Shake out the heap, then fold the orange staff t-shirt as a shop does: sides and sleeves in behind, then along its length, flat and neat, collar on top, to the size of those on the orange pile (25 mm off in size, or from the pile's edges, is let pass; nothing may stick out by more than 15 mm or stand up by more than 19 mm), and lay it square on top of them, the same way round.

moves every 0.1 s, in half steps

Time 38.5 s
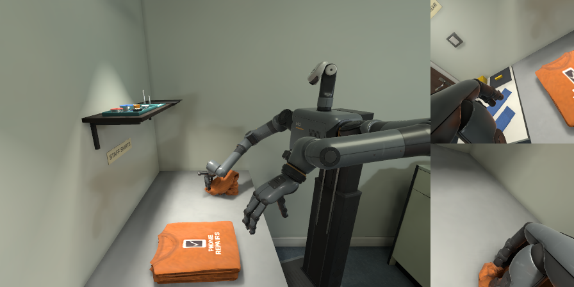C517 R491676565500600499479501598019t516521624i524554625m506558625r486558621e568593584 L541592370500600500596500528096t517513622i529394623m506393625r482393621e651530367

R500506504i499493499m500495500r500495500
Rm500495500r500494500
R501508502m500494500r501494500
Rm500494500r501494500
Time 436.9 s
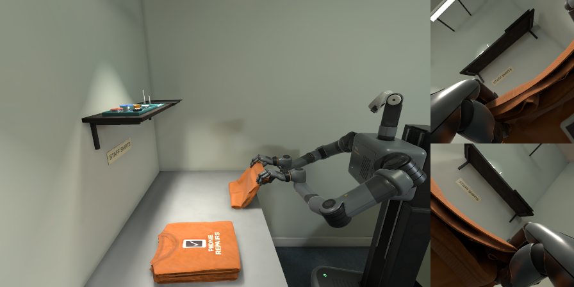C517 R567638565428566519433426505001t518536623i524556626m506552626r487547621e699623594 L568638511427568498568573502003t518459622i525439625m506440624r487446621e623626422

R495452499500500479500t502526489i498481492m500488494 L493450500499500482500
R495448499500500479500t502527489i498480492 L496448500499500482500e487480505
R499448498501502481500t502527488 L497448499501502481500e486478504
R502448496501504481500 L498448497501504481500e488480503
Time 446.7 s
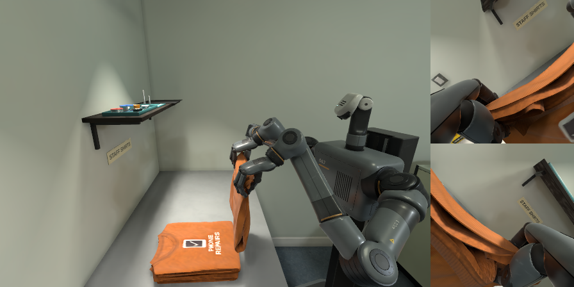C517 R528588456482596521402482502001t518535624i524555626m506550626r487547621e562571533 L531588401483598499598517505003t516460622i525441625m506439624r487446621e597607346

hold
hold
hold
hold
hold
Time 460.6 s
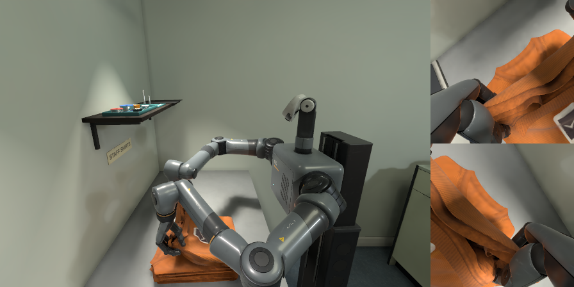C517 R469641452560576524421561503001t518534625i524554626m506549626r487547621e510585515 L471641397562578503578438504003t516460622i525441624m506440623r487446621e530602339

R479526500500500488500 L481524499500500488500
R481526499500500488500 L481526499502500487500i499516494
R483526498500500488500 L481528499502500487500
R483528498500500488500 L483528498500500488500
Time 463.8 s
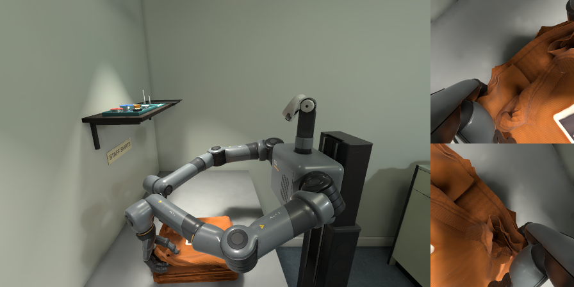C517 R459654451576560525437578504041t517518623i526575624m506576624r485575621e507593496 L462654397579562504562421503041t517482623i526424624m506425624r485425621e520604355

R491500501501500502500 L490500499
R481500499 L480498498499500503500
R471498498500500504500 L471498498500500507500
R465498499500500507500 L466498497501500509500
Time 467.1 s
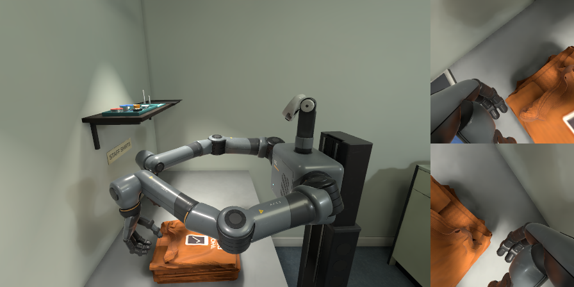C517 R446629455567570525428569504044t517517624i526578625m506577625r485575621e506576494 L449629391569572503572431504041t517482623i526425624m506425624r485425621e517590357

Rt500474500i502526499m500521502r498518501
Rt501478498i502519498m500521500r498527500
Rt500484497i501513497m500518498r498521499
Rt500492498r499514498
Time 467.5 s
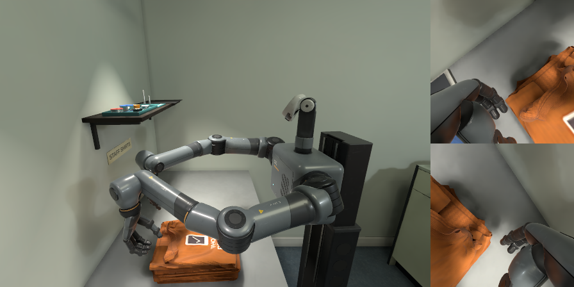C517 R446629455567570525428569504095t517491623i529603624m506601626r483602622e506576494 L449629391569572503572431504041t517482623i526425624m506425624r485425621e517590357

hold
hold
R503502498498502504500t500509502i500497501m500496500r500496500 L501502502500500504500t500504500i500497500m500496500r500496500
R504504495493502508500t500512502i499491501m500491500r501490500e505490532 L505506504502500511500t500509500i501491500m500491500r499490500
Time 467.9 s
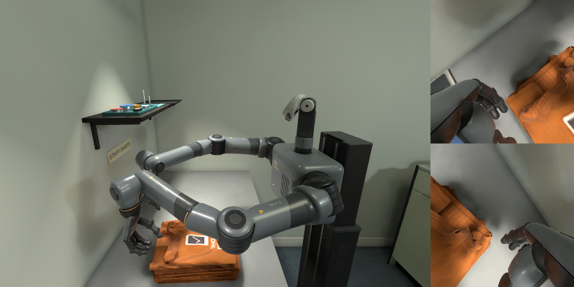C517 R446630455567570524427568503096t517488622i529605624m506606624r482606621e506576495 L449630392568573503573432504042t517482623i526424624m506424624r485424621e517590356

R506508494490502515500t500511501i499488501m500488500r501487500 L510508506503498517500t500514500i501486500m500486500r499487500
R508508491489502518500t500511500i499489500m500488500r501488500 L513510506505498520500t500517500i502484500m500483500r499484500
R510510490488504519500t500511500i499490499m500488500r501488500 L513512506504500523500t500516500i501486500m500483500r499485500
R508510491488504519500t500512500i499489500m500488500r501488500 L513512506503500521500t500511500m500489500r499489500
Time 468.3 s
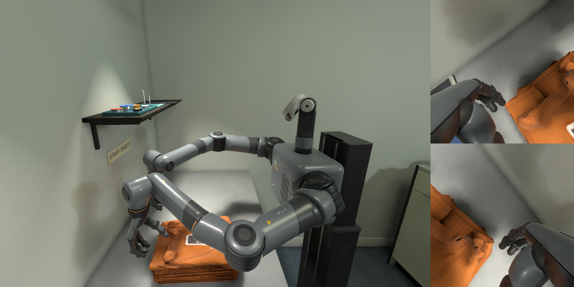C517 R448632453558580518419558500071t517504624i528590625m506591624r484590621e508575505 L451632393556582505582443503078t517500623i528406625m506405625r483406621e522595347

R508512493488504519500t500507500i499491500m500494500r500495500 L513512506503498521500t500506500i501494500r499494500
R508512491488504519500t500505500m500495500r500495500 L511512507504498523500
R508512491488504519500i500499500m500499500 L513512506504500523500
R508510491486502520500t500510500i500496500m500497500 L513514506504500523500
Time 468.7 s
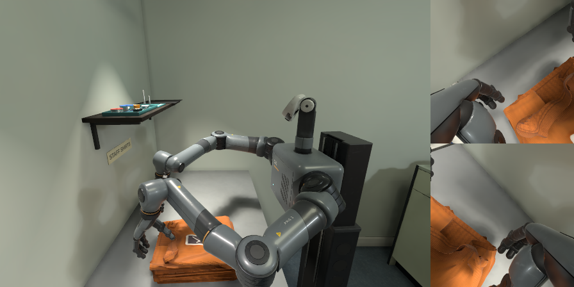C517 R449635450546589509411546498055t517512624i527582625m506583625r484582621e510576515 L453635394541591508591459502090t517506623i528400624m506400624r483401621e529599339

R509512492488502519500t499500500i500499500m500499500 L513514506504498523500
R509512492488504519500t500507499i500494499m500497499 L511512507503498521500
R509514492488504519500t500496500i500501500m500499500 L513514506503498521500
R509512492488502519500 L513514506504500523500
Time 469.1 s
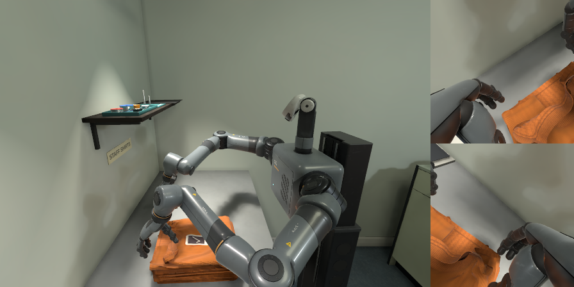C517 R450638448532595500405532496046t517517623i526578624m506581624r484582621e513578523 L455638396525596510597475502090t517506623i528400625m506400624r483401621e535603333

R508514491488502519500 L513514506504500523500
R508512491488504519500 L513514506503498521500e529510479
R508512493489504518500 L511514507504498519500
R508510493490502515500 L510510506504500519500
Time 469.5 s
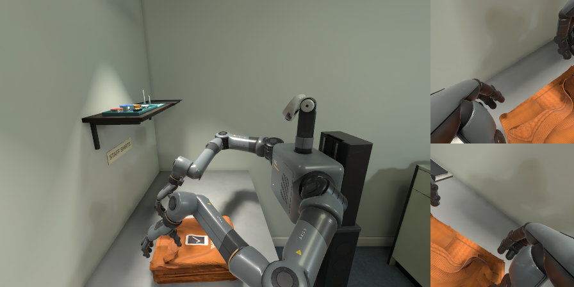C517 R451641446518598491402517496052t517513624i527581625m506581624r484582621e516581529 L457641398508599513600491503090t517506623i528400625m506400624r483401621e542606328

R508508493493502511500 L507510505502500515500
R506506494493502508500 L506506503502500511500
R502504496496500505500 L504504502
hold
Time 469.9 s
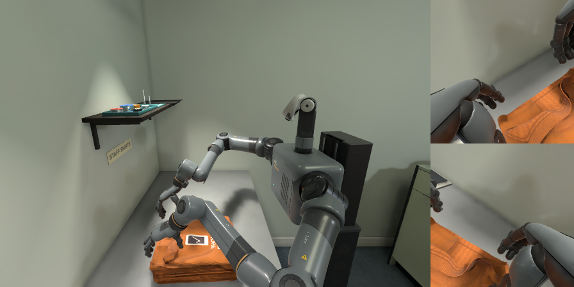C517 R452642445511598486401511496052t517513624i527581625m506581624r484582621e518583531 L458643398500599514600500502090t517506623i528400625m506400624r483401621e545608326

hold
hold
hold
hold
R500506500501500502500e497498499 L500506500
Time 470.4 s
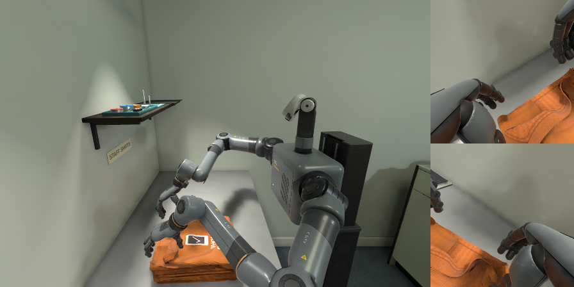C517 R452642445511598486401510496052t517513624i527581625m506581624r484582621e518583531 L458643398500599514600500502090t517506623i528400625m506400624r483401621e545608326

R500512500502500503500e497498499 L500512500498500501500
R501518497502500503500 L499520503496500500500
R501522495503502505500 L500524504
R501526495504502507500 L500524504496498500500
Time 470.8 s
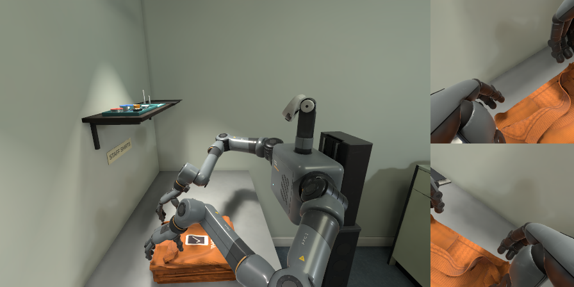C517 R452646444507599488400507497052t517513624i527581625m506581624r484582621e517584530 L458647399500599512600500502090t517506623i528400625m506400624r483401621e545610327

R501528495501500506500 L500526504
R501526495501500506500 L500526504496500500500
R502526496503500505500 L500526504496500500500
R502524496503500505500 L500524504496500500500
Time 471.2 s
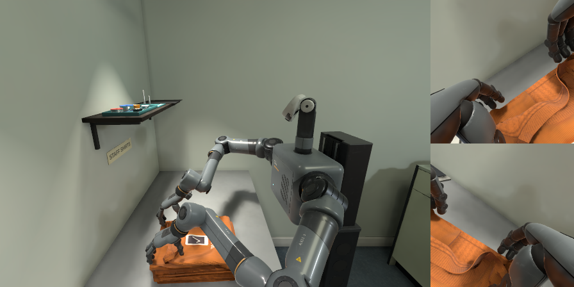C517 R452652443503599490400503497052t517513624i527581625m506581624r484582621e517588529 L458653400500600508600500503090t517506623i528400625m506400624r483401621e544613329

R501522497501502506500 L500520504
R501516497 L499514503498500501500
R501510497502500503500 L501510502
R502506499
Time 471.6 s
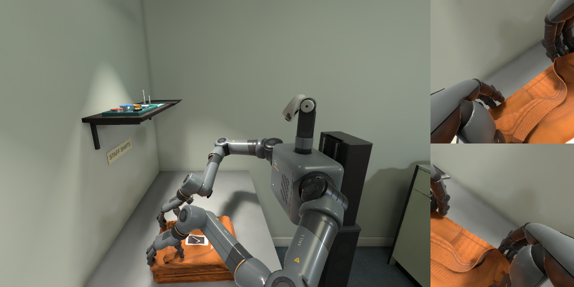C517 R452655442500600491400500497052t517513624i527581625m506581625r484582621e516590528 L458656400500600507600500503090t517506623i528400625m506400624r483401621e544614330

L500502500
L500500500
hold
Rt500503500i500497500m500497500r500497500 Lt500497500i500504500m500503500r500501500
R498498501t500505500i500495500m500495500r500495500 L500500500499500498500t500494500i499506500m500505500r500504500
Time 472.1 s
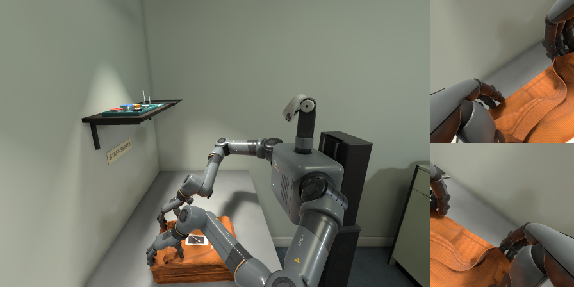C517 R452656442500600492400500497050t517514624i527579625m506580625r484580621e516591528 L458656400500600507600500503086t517505624i528403625m506401624r483401621e544614330

Rm500495500 Lm500505500
Rt500504500i500495500m500495500r500495500 Lt500495500i499505500m500505500r500504500
R499500498t500504500i499494500m500495500r500495500 L498498501t500495500i499506500m500505500r500504500
Rt500504500m500495500r500495500 Lt500495500m500505500r500504500
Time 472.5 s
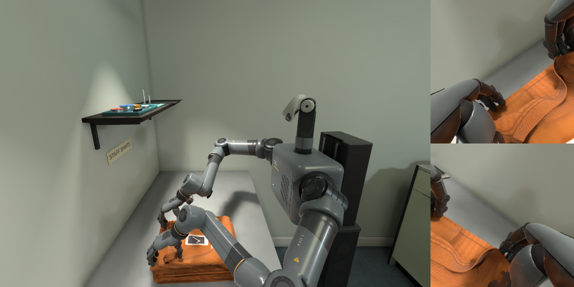C517 R452655442500600492400500497038t517519624i526573625m506574624r485574621e516591528 L458656400500600507600500503072t517498624i528410625m506408624r483406621e544614330

R497498499t500504500i499494500m500495500r500495500 Lt500495500i499506500m500505500r500504500
Rt500504500i499494500m500495500r500495500 Lt500495500i499505500m500505500r500504500
Rt500505500i499494500m500495500r500495500 Lt500495500i499506500m500505500r500504500
Rt500505500i499494500m500495500r500495500 L500500500t500495500i499505500m500505500r500504500
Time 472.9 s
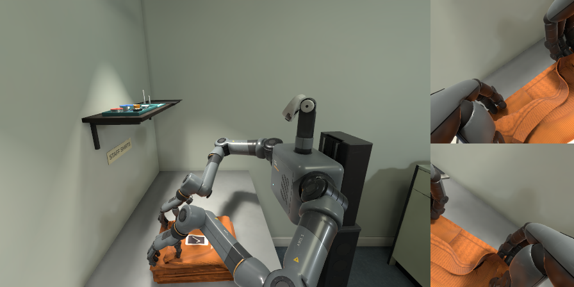C517 R452655442500600492400500497027t517524624i525566625m506567625r486568621e516590528 L457656400500600507600500503060t517492624i527417625m506414624r484411621e544614330

R500498500t500505500i499494500m500495500r500495500 Lt500496500i500505500m500505500r500504500
Rt500505500i499494500m500495500r500495500 Lt500496500i500505500m500505500r500504500
R497498499t500505500i499494500m500495500r500495500 Lt500496500i500505500m500505500r500504500
Rt500505500i499493500m500495500r500495500 L498500501t500496500i500505500m500505500r500505500
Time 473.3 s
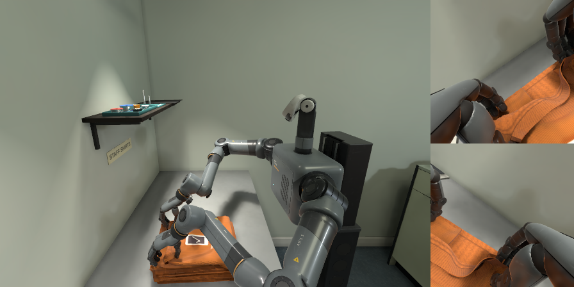C517 R451655442500600492400500497014t517529624i525559625m506561625r486562621e516590528 L457656400500600507600500503050t517487624i526423625m506420625r484416621e544614330

Rt500506500i499493500m500495500r500495500 Lt500496500i500505500m500505500r500505500
Rt500506500i499493500m500495500r500495500 Lt500496500i500505500m500505500r500505500
R498500501t500506500i499492499m500495500r500495500 Lt500496500i500505500m500505500r500505500
R497498499t500506500m500495500r500495500 Lt500496500i500505500m500505500r500505500
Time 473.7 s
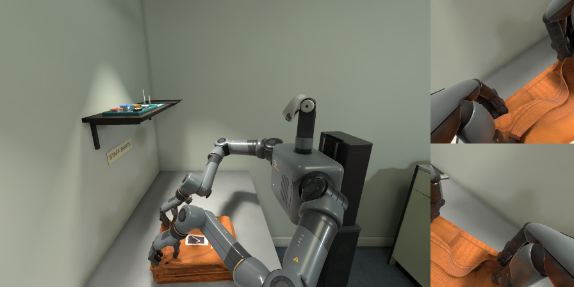C517 R451655442500600492400500497003t517535624i524552625m506556625r487556621e516590528 L457656401500600507600500503039t517483624i526429625m506426624r485422621e544614330

Rt500507500m500495500r500495500 Lt500496500i500505500m500505500r500505500
Rt500504499m500494500r500495500 Lt500496500i500505500m500505500r501506500
Rm500494499r500495500 Lt500496500i500505500m500505500r501506500
Rt501512497i500495498m500498498r500495500 Lt500496500i500505500m500505500r501506500
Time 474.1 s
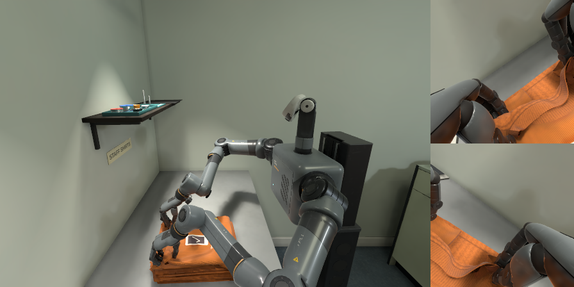C517 R451655442500600491400500497000t516533625i524549624m506551625r487550621e516590528 L457656401500600507600500503029t517479624i525435625m506432625r485429621e544614330

Rt503523493i499490496m500496497 L498500501t500496500i500505500m500505500r501506500
Rt504532488i499485493m500494496 Lt500495500i500505500m500505500r501506500
Rt505534485i499483492m500493496 Lt500495500i500505500m500505500r501506500
Lt500495500i500505500m500505500r501506499
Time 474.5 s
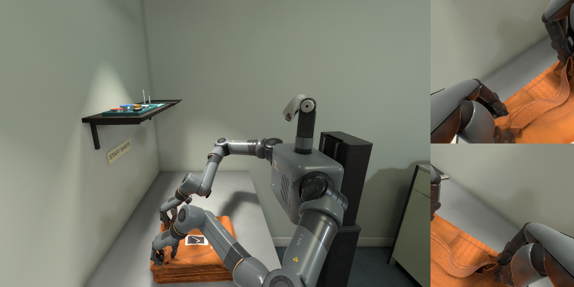C517 R451655442500600491400500497000t514538624i524549625m506551624r487547621e516590528 L457656401500600507600499503018t517474624i525441625m506438625r486436621e543614331

Lt500495500i500505500m500505500r501506499
L499498498t500495500i499505500m500505500r501506500
Lt500494500i499506500m500505500
Lt500494500i499506500m500505500r500505500
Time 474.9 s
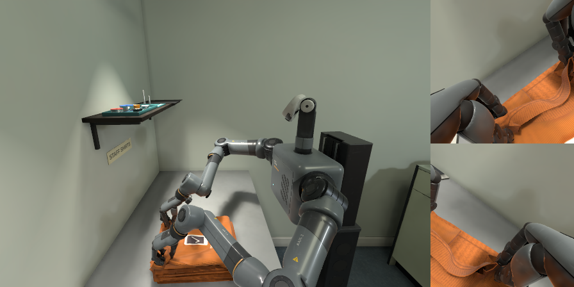C517 R451655442500600491400500497000t514538624i524549625m506551624r487547621e516590528 L457656400500600507600500503007t517469624i524446625m506444625r487443621e543614331

Lt500494500i499507499m500506500r501506500
L498500501t500493499m500506499r501506500
Lt500492499m500506499r500505500
Lt500490497i500505498m500503498r500505500
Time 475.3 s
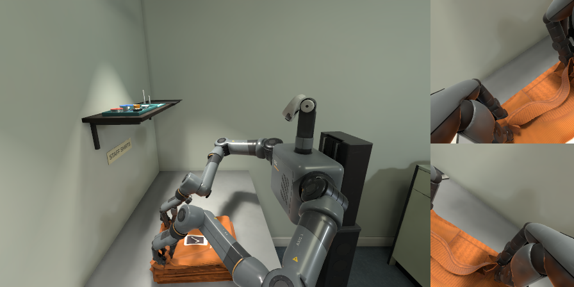C517 R451655442500600491400500497000t514538624i524549625m506551624r487547621e516590528 L457656401500600507600500503003t517468625i524449625m506448625r487449621e543614331

Lt502480493i499511495m500505497
Lt503470488i499517492m500508495
Lt504469487i498519492m500509496
hold
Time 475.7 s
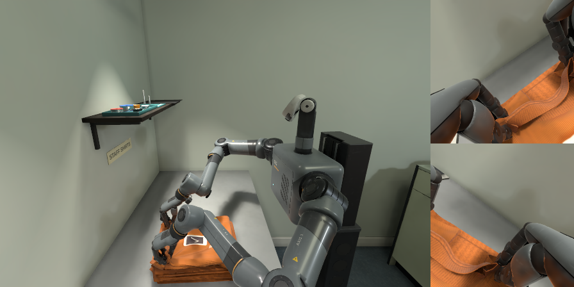C517 R451655442500600491400500497000t514538624i524549625m506551624r487547621e516590528 L457656401500600507600500503000t516465624i524449625m506448625r487452621e543614331

Lm500509496
hold
R500498500499500498500 L500498500t504469487m500509495
R498492501501500497500 L500492500499500498500
R498486501501500497500 L497486499
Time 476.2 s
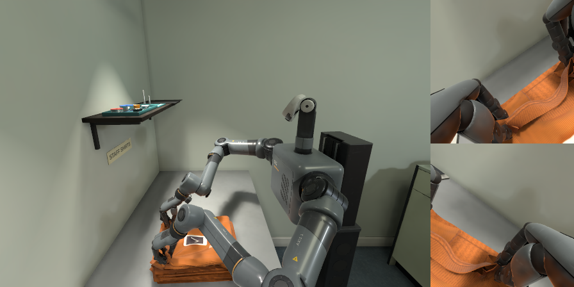C517 R451654442501600491400501497000t514538624i524549625m506551624r487547621e516590528 L457655401501600507600499503000t516465624i524450625m506449625r487452621e543614331

R497480502500498496500 L496480500500500496500
R495478503500498493500e495476496 L493476500500502493500
R494478501500500493500 L491474501500502493500e483476503
R492478502500500493500 L487476498500500493500e484480505
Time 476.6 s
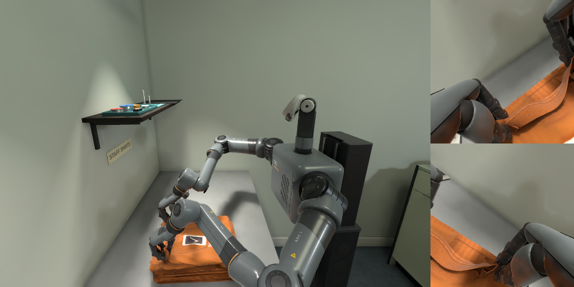C517 R450650443506599491400505497000t514538624i524549625m506551624r487547621e515586527 L455650401505600507600495502000t516465624i524450625m506449625r487452621e540611331

R489480502501500490500 L486478499500500493500
R487482501500500488500 L484480500501500490500
R485484502500498488500 L480482498500500488500
R482484501500498488500 L478482499502502487500
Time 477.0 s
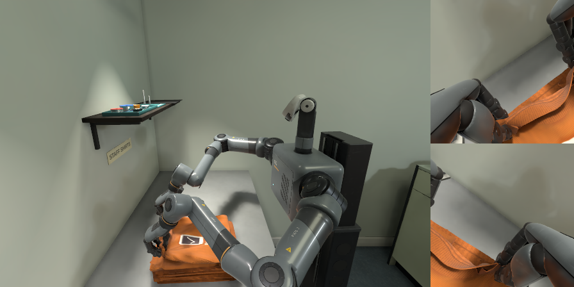C517 R447646443514599492401513496000t514538624i524549625m506551624r487547621e514583525 L452646400512599507599487502000t516465624i524450625m506449625r487452621e536608334

R480486502501498490500 L478486499501502490500
R480490502500500493500 L480488498500500493500
R485490502500500493500 L486490499501500495500
R491492501 L491494501501500495500
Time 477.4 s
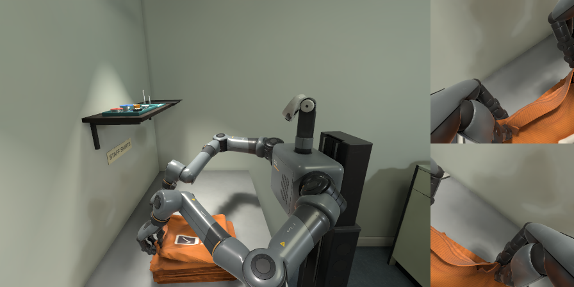C517 R444643443521598492402520495000t514538624i524549625m506551624r487547621e513582522 L448644400519598509598481501000t516465624i524450625m506449625r487452621e532606337

R496496500
R498500501500500500500 L498498501
R500500500
hold
hold
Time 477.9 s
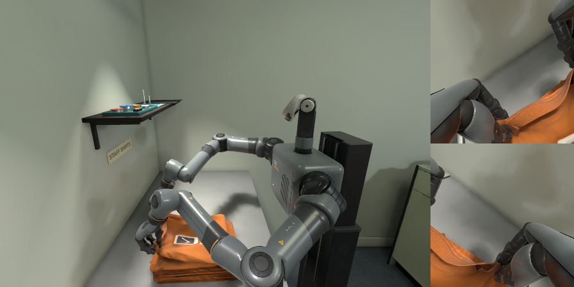C517 R443643443521597492402521496000t514538624i524549625m506551624r487547621e512582521 L447643400520597509598479501000t516465624i524450625m506449625r487452621e531605338

hold
R494500501500500496500 L495500499501500497500
R487502501500500493500 L487502498500502493500
R481504499501498490500 L478502499500502488500
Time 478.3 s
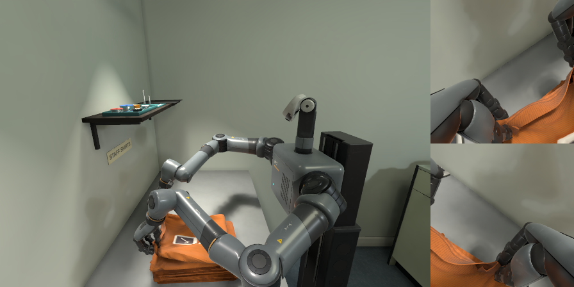C517 R442643444525597492403525495000t514538624i524549625m506551624r487547621e512582520 L446643400524597509597476500000t516465624i524450625m506449625r487452621e530605339

R479506500501498486500 L476504498499502487500
R479506500501500486500 L477506500499500487500
R480506502501500486500 L479506500501500486500
R484506500499498487500 L484508500501502486500
